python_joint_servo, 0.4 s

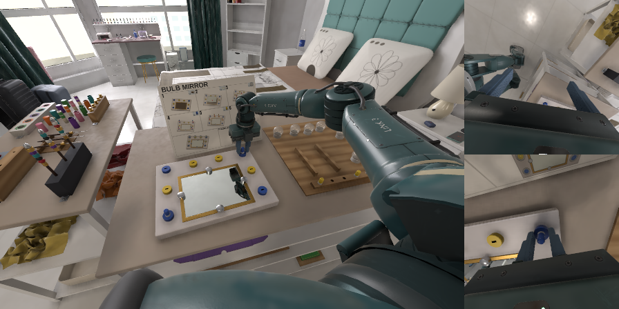R joints 88 38 -109 60 -80 70 27, 584 -321 855, 2 2 -100, -11 -99 -2, 28. L joints 135 80 -111 128 111 -103 144, 312 321 1086, 1 0 -100, 100 7 0, 110. Torso joints 394. Base. Head -26 42. Camera 105 -37 1329, 67 -33 -67, -44 -90 0
right.servo_j([1.540, 0.670, -1.910, 1.052, -1.398, 1.221, 0.467])
right.gripper.move(0.028)
left.servo_j([2.363, 1.391, -1.944, 2.237, 1.931, -1.799, 2.505])
left.gripper.move(0.110)
torso.move(0.394)
base.move(0.000, 0.000, 0.000)
head.move(-0.456, 0.733)

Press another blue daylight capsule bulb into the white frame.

right.servo_j([1.553, 0.677, -1.906, 1.063, -1.396, 1.233, 0.469])
left.servo_j([2.362, 1.392, -1.944, 2.238, 1.930, -1.799, 2.505])
